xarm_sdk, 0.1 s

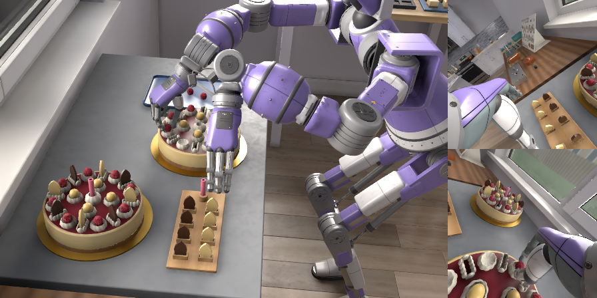R 660 129 891, 0 0 -100, 94 34 0, 8, tips 15 29 124, 16 60 126, 7 44 70, -10 41 62. L 561 442 983, -1 0 -100, -18 -98 0, 96, tips 15 12 123, 21 -106 124, 4 -106 125, -13 -107 122. Base. Camera 678 1414 1756, -11 -80 -59, -99 10 4
right.set_servo_cartesian([660.2, 128.8, 890.7, 179.9, 0.0, 110.1])
right.set_gripper_position(72)
right.move_thumb(15.0, 28.7, 124.4)
right.move_index(15.6, 59.7, 125.6)
right.move_middle(6.8, 43.9, 69.7)
right.move_ring(-10.2, 40.7, 62.4)
left.set_servo_cartesian([560.7, 442.3, 982.8, 179.9, 0.3, -10.6])
left.set_gripper_position(850)
left.move_thumb(15.1, 12.0, 123.1)
left.move_index(21.1, -105.7, 124.2)
left.move_middle(4.0, -106.2, 125.3)
left.move_ring(-12.5, -106.9, 121.5)
base.move(0.0, 0.0, 0.0)

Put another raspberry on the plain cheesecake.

right.set_servo_cartesian([659.9, 128.5, 887.8, 179.7, -0.1, 110.1])
right.set_gripper_position(0)
right.move_thumb(15.1, 32.4, 123.5)
right.move_index(16.4, 56.9, 125.1)
right.move_middle(6.7, 43.8, 69.5)
right.move_ring(-10.2, 40.7, 61.4)
left.set_servo_cartesian([560.6, 442.2, 983.0, 179.9, 0.3, -10.6])
